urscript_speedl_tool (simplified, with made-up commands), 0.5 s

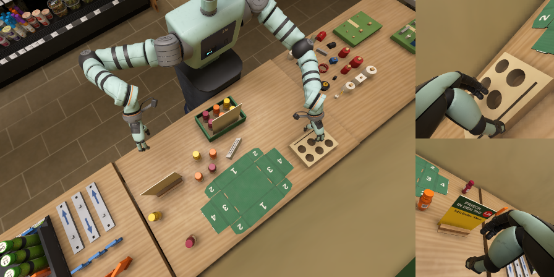R -284 691 232, 1 100 0, 0 0 -100, 45, tips 13 10 105, 18 68 106, 3 68 105. L 448 889 310, 1 100 0, -57 1 82, 52, tips 13 -7 105, 18 -71 106, 4 -72 105. Base. Camera 956, -6 95 32, 100 6 0

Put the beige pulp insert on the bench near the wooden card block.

right: speedl(in_tool([0.000, 0.000, 0.000, 0.00, 0.00, 0.00]), a=5)
right: rq_move(112)
right: set_thumb([0.000, 0.000, 0.000])
right: set_index([0.000, 0.000, 0.000])
right: set_middle([0.000, 0.000, 0.000])
left: speedl(in_tool([0.000, 0.008, 0.087, 0.00, 0.00, -0.02]), a=5)
left: rq_move(135)
left: set_thumb([0.000, -0.016, 0.000])
left: set_index([0.000, 0.014, 0.000])
left: set_middle([0.000, 0.016, 0.000])
set_base([0.000, 0.000, 0.000])
